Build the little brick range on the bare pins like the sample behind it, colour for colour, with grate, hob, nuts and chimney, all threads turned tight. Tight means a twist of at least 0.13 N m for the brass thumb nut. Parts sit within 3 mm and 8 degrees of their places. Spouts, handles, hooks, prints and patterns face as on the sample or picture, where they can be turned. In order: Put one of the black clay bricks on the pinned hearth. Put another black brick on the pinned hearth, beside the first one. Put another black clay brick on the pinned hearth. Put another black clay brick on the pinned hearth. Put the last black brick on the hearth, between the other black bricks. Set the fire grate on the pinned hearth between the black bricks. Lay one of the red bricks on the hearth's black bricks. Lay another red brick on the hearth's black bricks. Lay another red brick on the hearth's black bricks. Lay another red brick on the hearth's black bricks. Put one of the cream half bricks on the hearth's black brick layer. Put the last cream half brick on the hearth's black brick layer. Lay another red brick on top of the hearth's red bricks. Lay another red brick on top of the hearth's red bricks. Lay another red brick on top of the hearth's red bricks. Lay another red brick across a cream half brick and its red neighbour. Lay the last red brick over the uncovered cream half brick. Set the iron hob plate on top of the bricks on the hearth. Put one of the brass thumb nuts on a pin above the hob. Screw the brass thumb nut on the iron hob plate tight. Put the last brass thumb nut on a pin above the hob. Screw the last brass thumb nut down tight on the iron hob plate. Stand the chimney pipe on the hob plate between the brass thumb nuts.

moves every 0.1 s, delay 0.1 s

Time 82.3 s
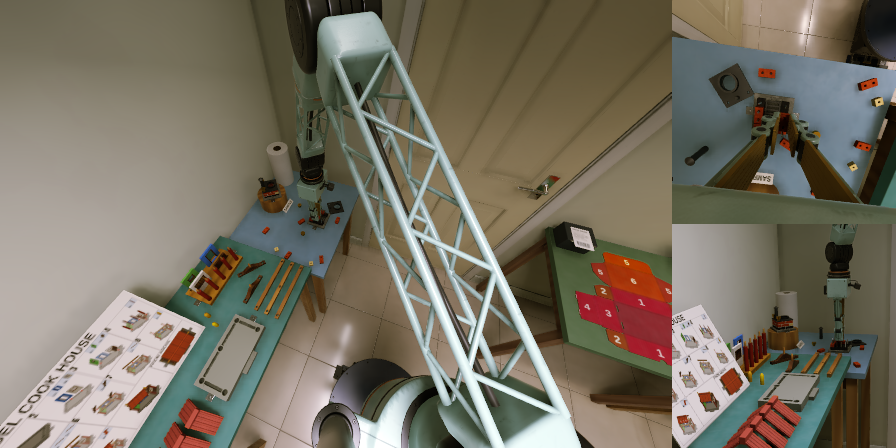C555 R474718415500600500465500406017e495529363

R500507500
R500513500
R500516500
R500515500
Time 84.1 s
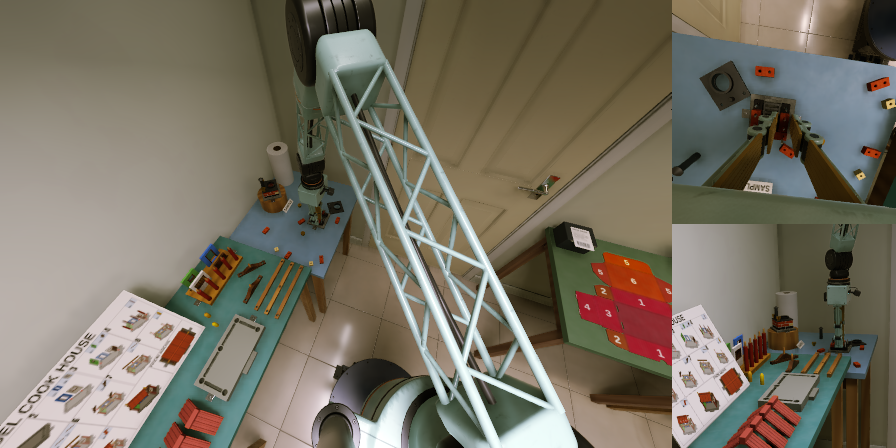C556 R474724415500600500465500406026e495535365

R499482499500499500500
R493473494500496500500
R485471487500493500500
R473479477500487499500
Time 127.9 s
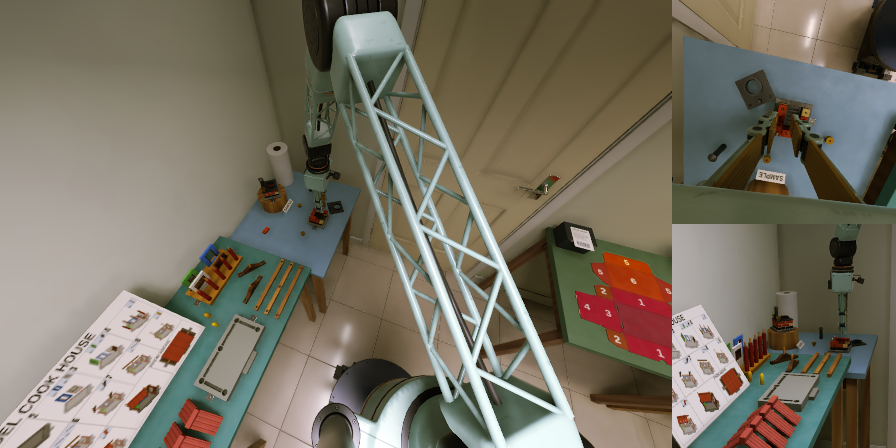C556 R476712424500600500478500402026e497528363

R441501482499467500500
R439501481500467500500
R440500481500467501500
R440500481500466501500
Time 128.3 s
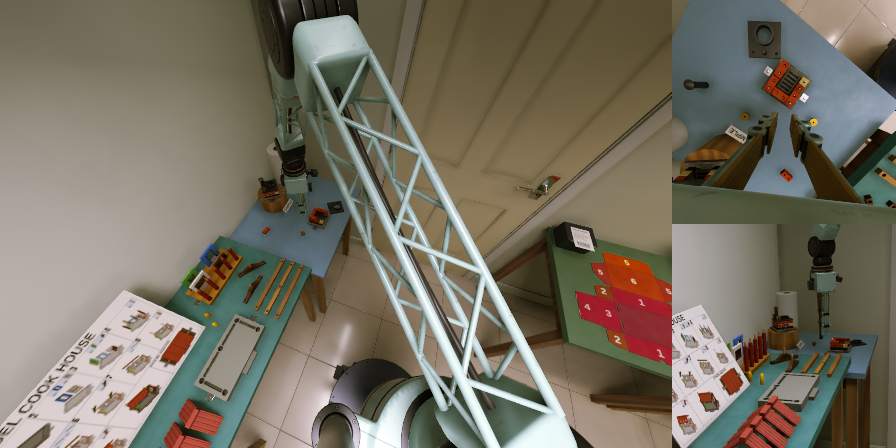C556 R452712416501600500524500403026e480530356

R439502482499466501500
R440506481499466501500
R443517483500468502500
R449526484500472502500
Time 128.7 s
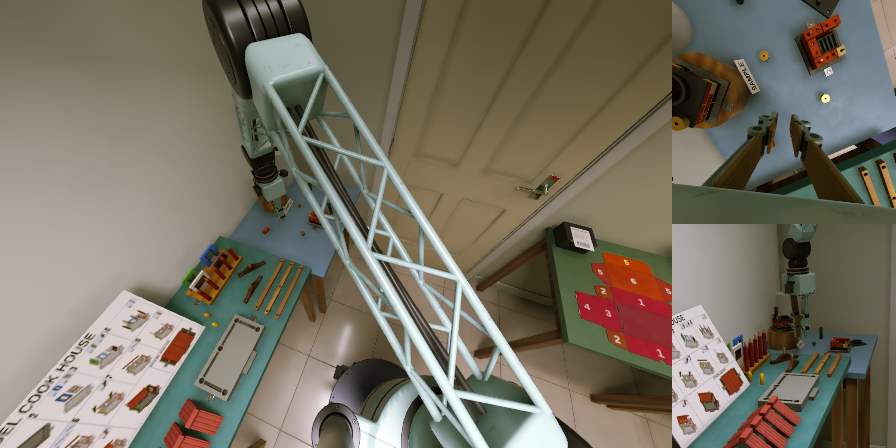C556 R427713408502600499568498427026e465536349

R462526488500479502500
R476521492500486502500
R490511497
R498505500
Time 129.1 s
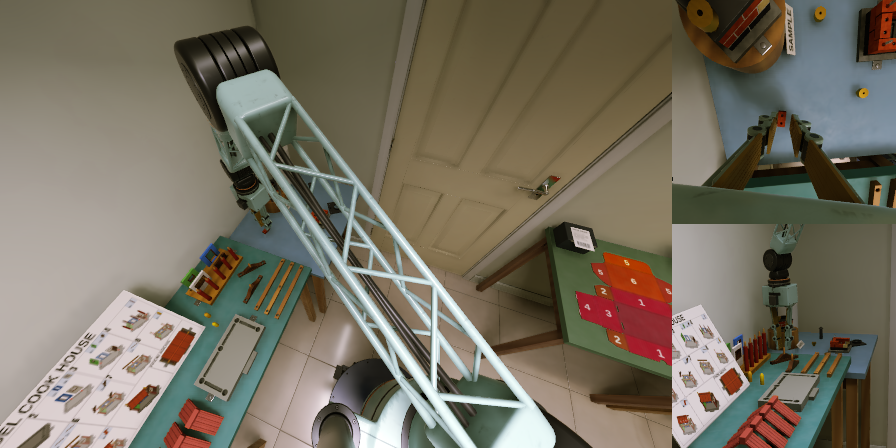C555 R413723404502600499585498448026e456545347

hold
R501501500500500501500
hold
hold
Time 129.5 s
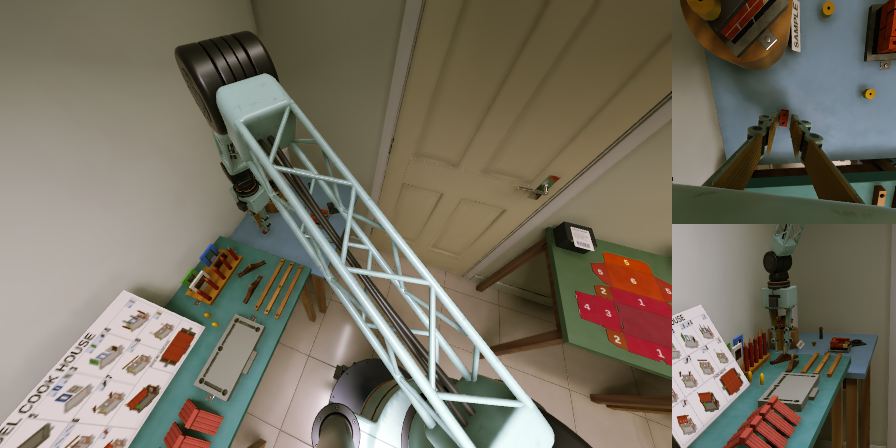C556 R413724404501600500586499448026e457545347

R500504501
R500509501
R500514500
R500514500
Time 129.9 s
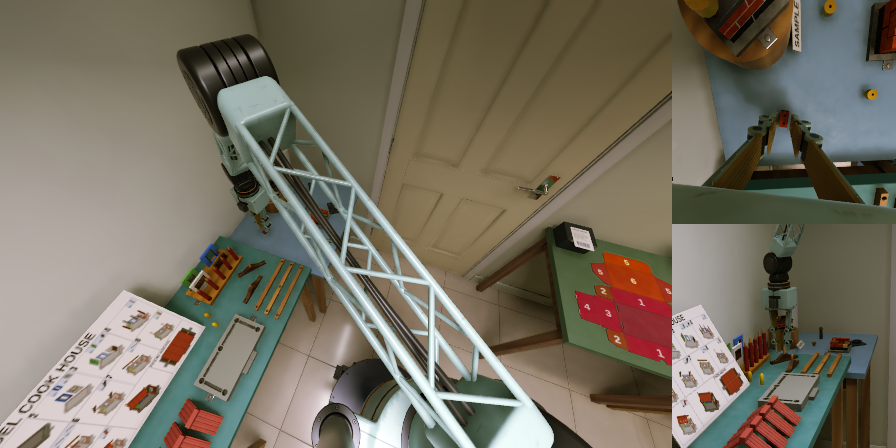C556 R413726404501600499585499448026e456548348

R500510500
R500506500501500501483
R500502500
R500501500500500500500
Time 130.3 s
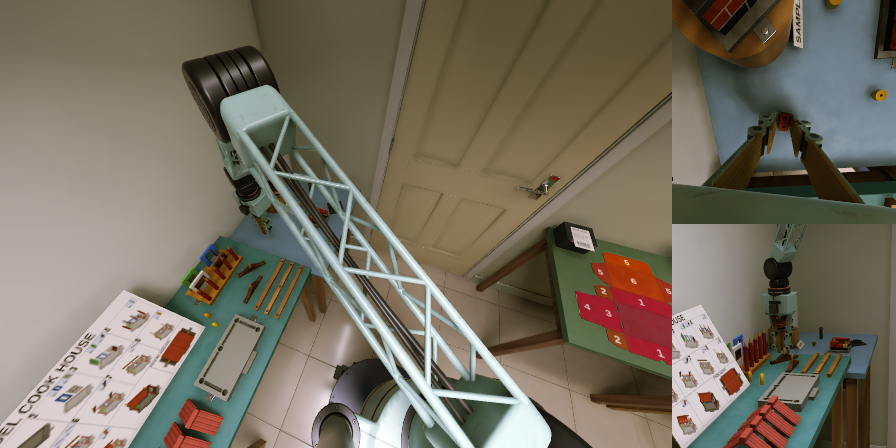C555 R413730404500600500585500448022e456550349

hold
hold
hold
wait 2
R501499500500501500500
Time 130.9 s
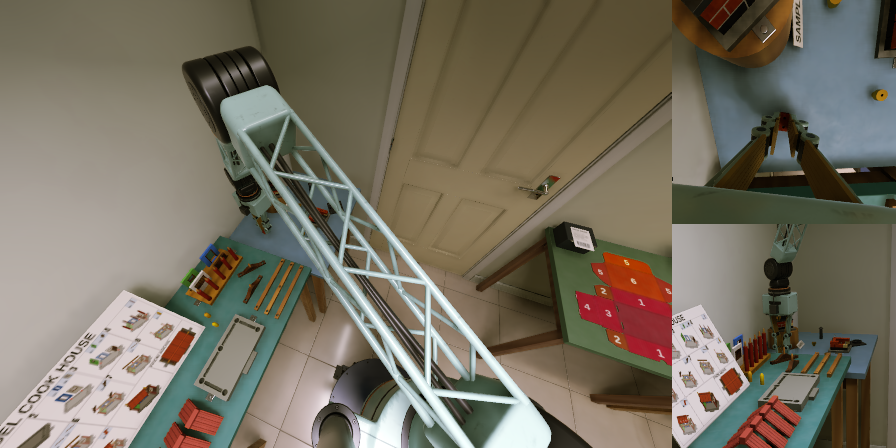C556 R413730404500600500585500448016e456550349

R503491501500502500500
R508479502500505500500
R521463503500513500500
R537456505499522500500
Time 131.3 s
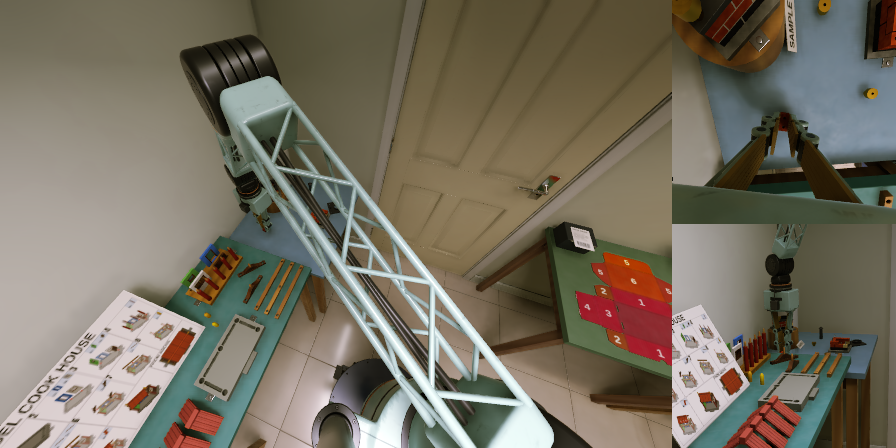C556 R417722405500600501580500440016e459542348

R552463507499531500500
R561478508498536499500
R565492509498539499500
R565498509498539498500
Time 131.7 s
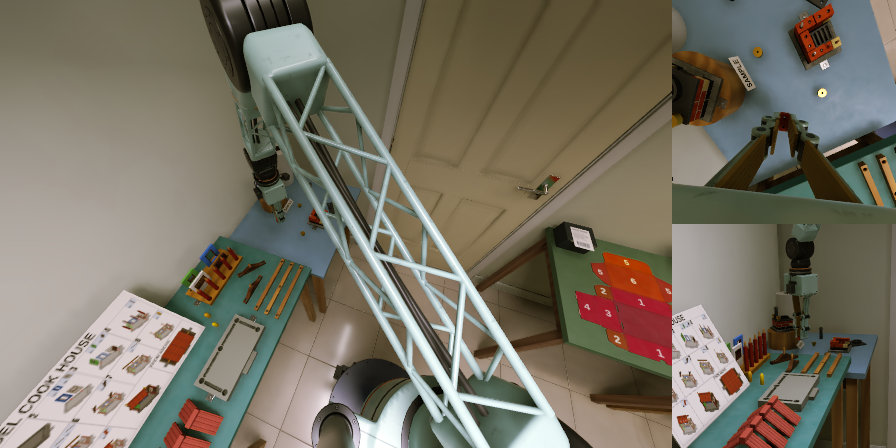C556 R440711408499600500543501410016e475528352

R565500509499539498500
R564502508499539498500
R561504508500536498500
R554508507500532498500
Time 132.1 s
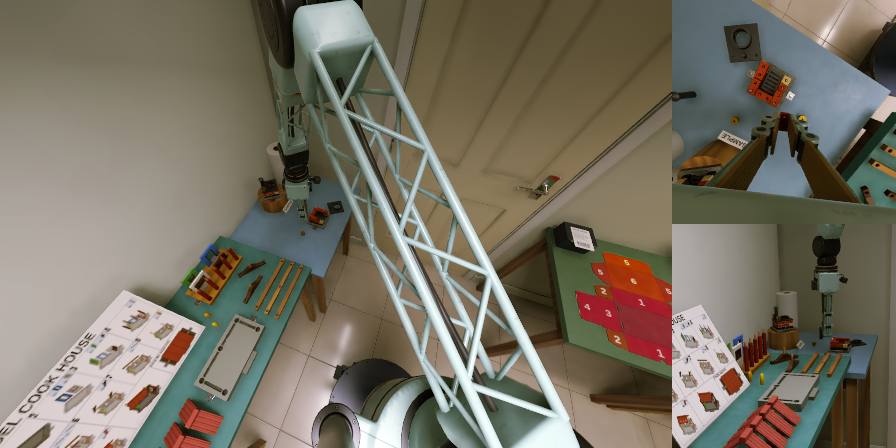C555 R466712412499600500489500401016e491525358

R539513505500524498500
R524515503500515499500
R510512501500506499500
R503506500
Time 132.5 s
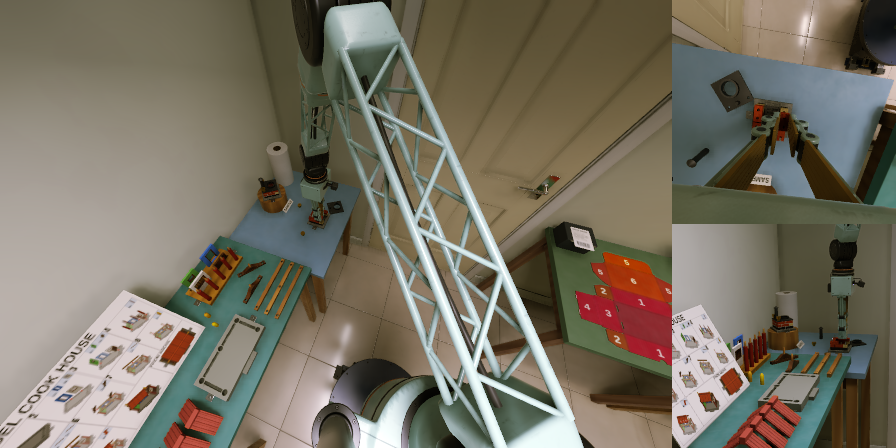C556 R478717413499600500465499406016e498527363

hold
hold
hold
R500505500
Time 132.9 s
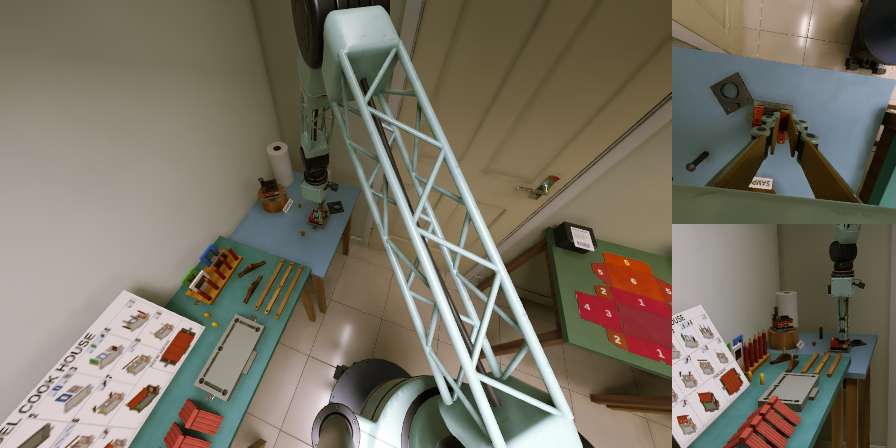C556 R478717413500600500466500406016e498528363

R500510501
R500513501
R500510500
R500506500
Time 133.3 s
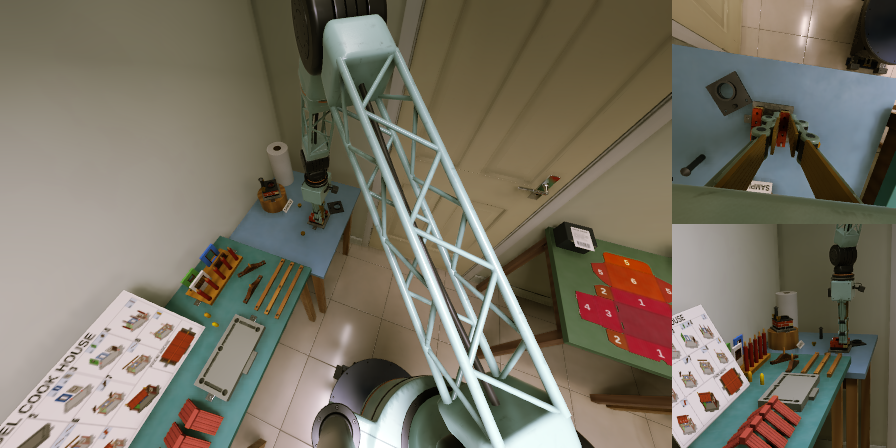C555 R478721413500600500466500406017e497531364

hold
hold
hold
R500501500500500500510
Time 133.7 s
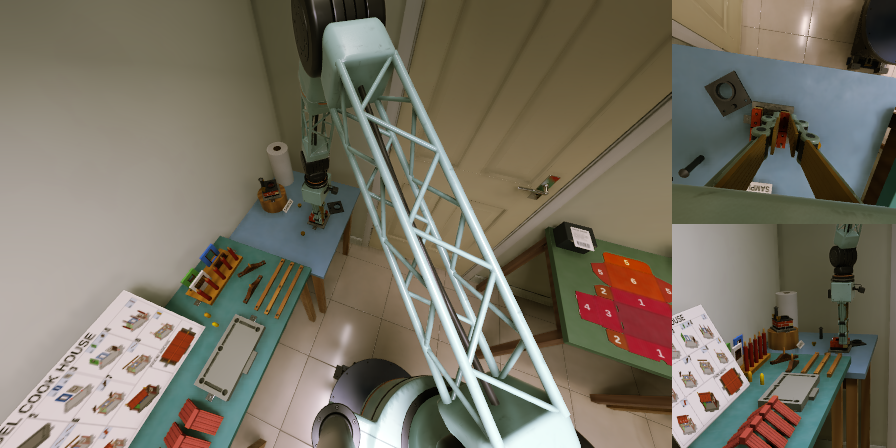C555 R478722413500600500466500406016e497532364

R500501500500500500509
hold
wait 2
R500498500
R501493500
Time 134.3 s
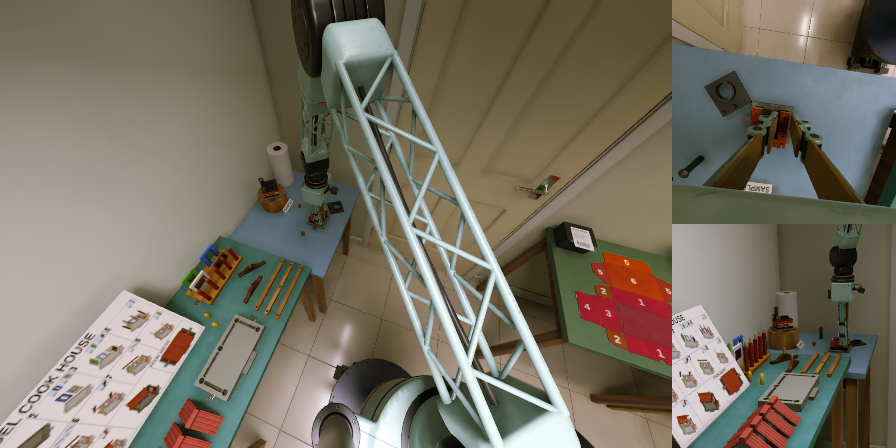C556 R478722413500600500466500406026e497532364

R501485501
R505482506500497500529
R511486515500493500500
R520493527499488500500
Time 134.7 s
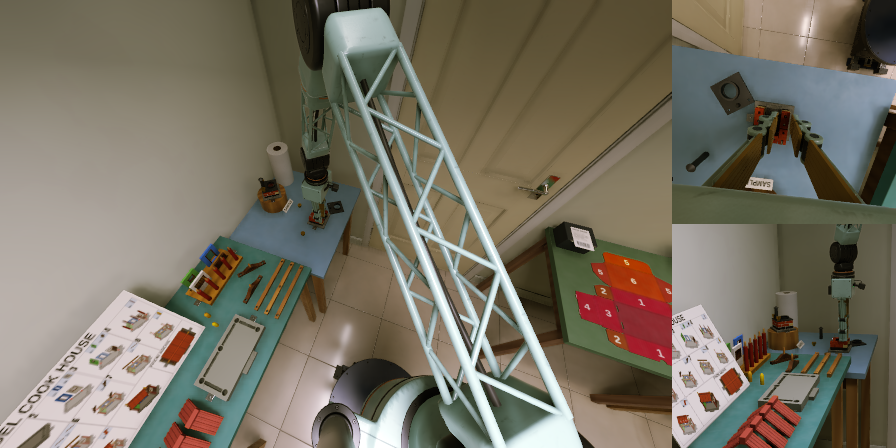C555 R479716415500600500468500405026e500527363

R528498539499482500500
R534503545500479500500
R534510545501479500500
R528514538501483500500
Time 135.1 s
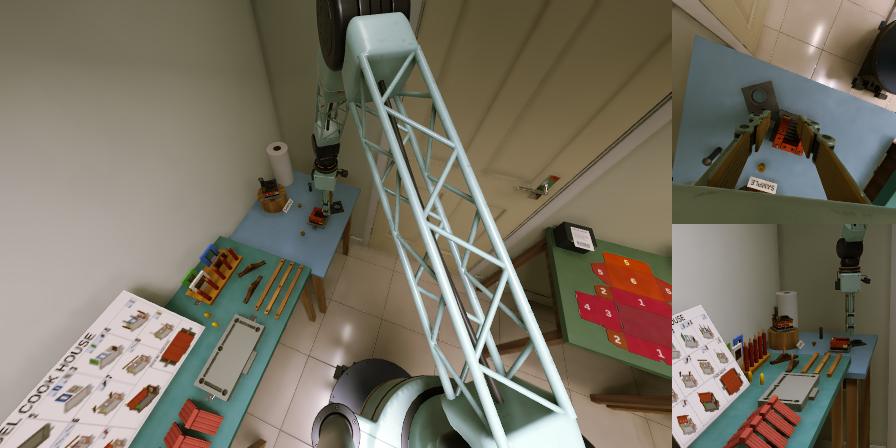C556 R491716431500600499493499400055e511534370

R520517527501488499500
R511514515502493499500
R504509506
R501503501
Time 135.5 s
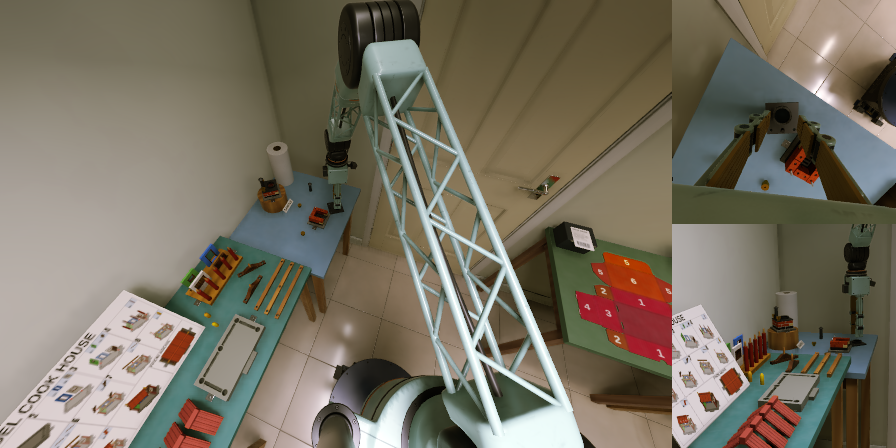C556 R498722441500600498509498400055e515542374

hold
hold
hold
R499505500
